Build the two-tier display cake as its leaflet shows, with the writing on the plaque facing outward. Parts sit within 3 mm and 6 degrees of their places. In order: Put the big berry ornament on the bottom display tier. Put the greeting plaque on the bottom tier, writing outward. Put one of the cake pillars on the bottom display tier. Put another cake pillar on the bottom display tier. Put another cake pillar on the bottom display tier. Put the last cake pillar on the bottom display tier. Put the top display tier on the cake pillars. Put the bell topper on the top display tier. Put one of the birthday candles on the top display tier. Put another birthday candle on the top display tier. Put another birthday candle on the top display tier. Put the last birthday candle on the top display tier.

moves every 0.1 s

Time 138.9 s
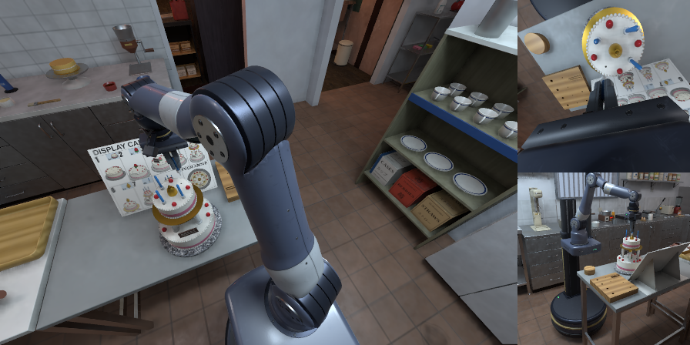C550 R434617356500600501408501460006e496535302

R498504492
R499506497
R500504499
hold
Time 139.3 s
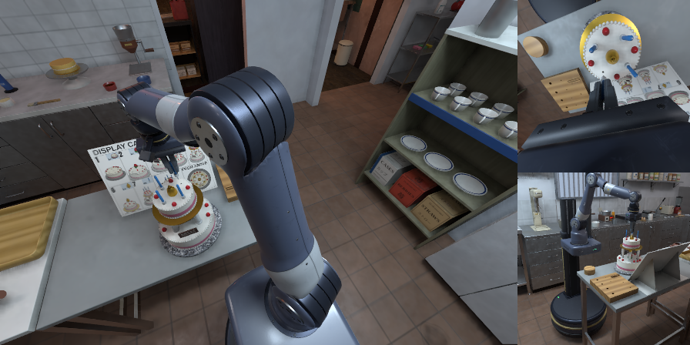C550 R433619354500600500408500460006e495535302

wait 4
R502500501
hold
hold
hold
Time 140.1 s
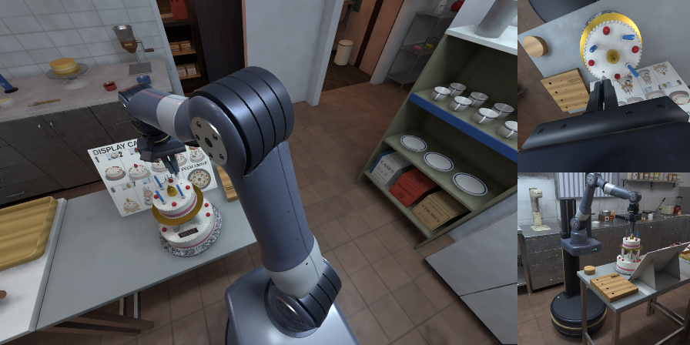C550 R434620354500600500408500460006e495535302

R501507499
R502514500
R502515500
R501512500
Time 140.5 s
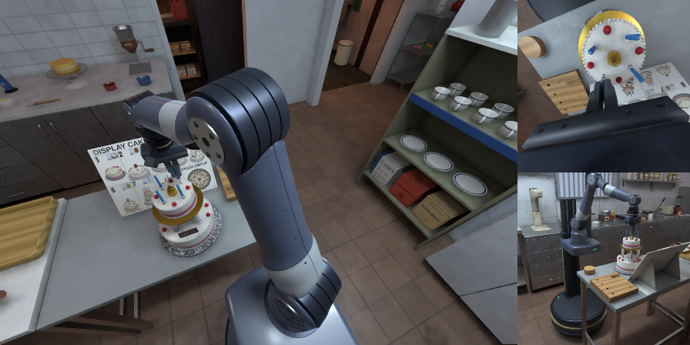C550 R434625354500600500408500460006e494536303

R501513499
R501514500
R501509500
hold
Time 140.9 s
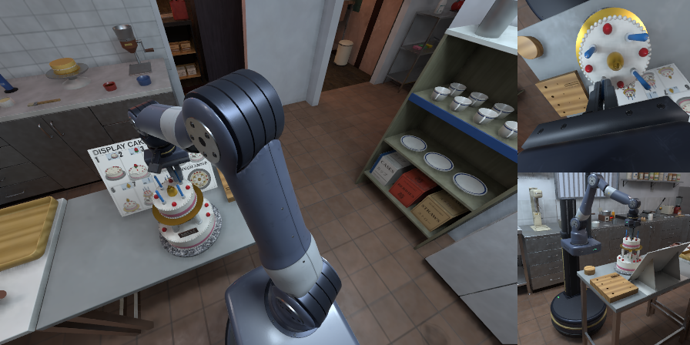C550 R434630354500600500408500460006e493537304

hold
R501500500500500500516
hold
hold
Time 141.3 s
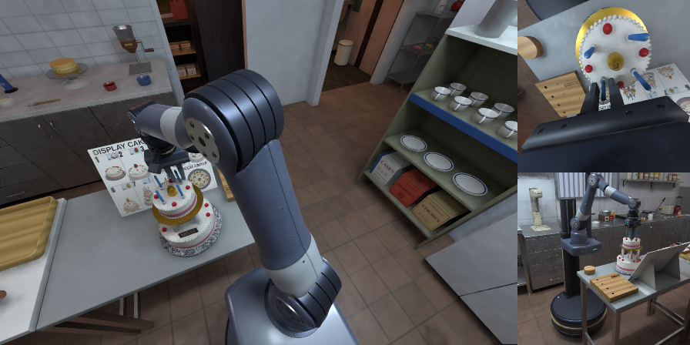C550 R434630354500600500408500460022e493537304

hold
hold
hold
R501485499
R502469499
